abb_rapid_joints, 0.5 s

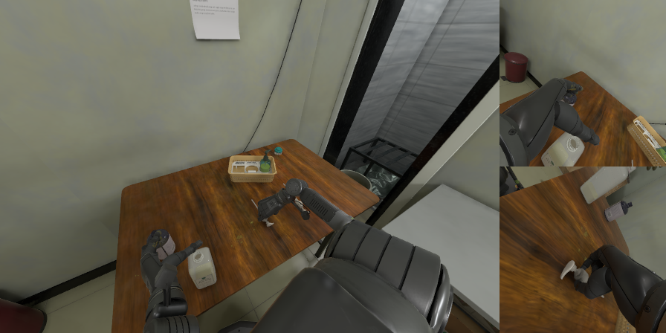R joints -14 43 16 98 81 -71 -93, 342 -411 19, 30 -9 -95, 26 97 -1, 11, tips 15 29 124, 15 66 125, 7 45 63, -10 43 56, -22 42 51. L joints 9 6 -62 132 -41 -79 116, 355 -68 236, 57 -71 -42, -78 -62 0, 96, tips 15 12 123, 22 -106 124, 4 -106 126, -13 -107 121, -28 -102 104. Torso joints 321. Base. Head -42 38. Camera 64 -60 674, 57 -53 -63, -67 -74 1
T_ROB_R: MoveAbsJ [-14.3,43.5,15.5,97.6,80.8,-70.7,-92.9], vmax, fine, tool0;
T_ROB_R: g_MoveTo 11.0;
T_ROB_R: Set_thumb [14.9,29.3,123.9];
T_ROB_R: Set_index [15.2,65.9,124.8];
T_ROB_R: Set_middle [6.6,44.6,62.9];
T_ROB_R: Set_ring [-9.9,43.2,55.8];
T_ROB_R: Set_little [-21.7,41.9,50.7];
T_ROB_L: MoveAbsJ [8.9,6.2,-61.5,131.7,-41.4,-79.4,115.9], vmax, fine, tool0;
T_ROB_L: g_MoveTo 96.0;
T_ROB_L: Set_thumb [14.8,11.8,123.1];
T_ROB_L: Set_index [21.5,-105.5,124.3];
T_ROB_L: Set_middle [4.3,-106.0,125.5];
T_ROB_L: Set_ring [-13.0,-106.9,121.1];
T_ROB_L: Set_little [-27.7,-101.5,103.8];
Set_torso [320.9];
Set_base [0.0,0.0,0.0];
Set_head [-41.9,38.0];

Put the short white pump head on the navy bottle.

T_ROB_R: MoveAbsJ [-14.6,44.5,16.5,99.6,81.2,-71.6,-90.8], vmax, fine, tool0;
T_ROB_R: g_MoveTo 0.0;
T_ROB_R: Set_thumb [16.5,49.0,117.8];
T_ROB_R: Set_index [18.4,46.4,118.7];
T_ROB_R: Set_middle [6.6,44.6,62.8];
T_ROB_R: Set_ring [-10.1,43.5,55.6];
T_ROB_R: Set_little [-21.3,41.9,50.7];
T_ROB_L: MoveAbsJ [12.3,9.1,-57.2,134.2,-31.4,-77.8,112.3], vmax, fine, tool0;
T_ROB_L: Set_thumb [14.9,11.9,123.3];
T_ROB_L: Set_middle [4.4,-106.2,125.5];
T_ROB_L: Set_little [-28.8,-104.8,101.8];
Set_base [-0.2,-0.2,0.0];
